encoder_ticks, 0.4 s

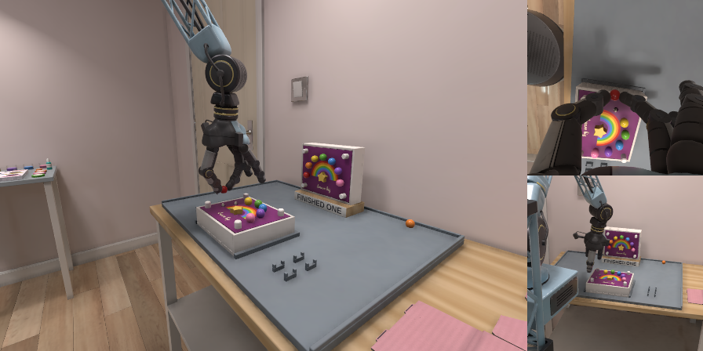R joints -20 47 -20 108 45 36 -51, 684 98 111, -2 17 -99, 95 32 3, 14, tips 0 -20 176, 30 111 168, 0 17 178, -30 111 168. Torso joints 614. Camera 521 -548 280, 39 90 -22, 92 -40 -1
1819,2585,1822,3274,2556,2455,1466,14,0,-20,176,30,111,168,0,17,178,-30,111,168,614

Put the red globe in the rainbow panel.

1872,2586,1846,3273,2483,2474,1322,0,0,-16,175,30,111,168,0,12,177,-30,111,168,614
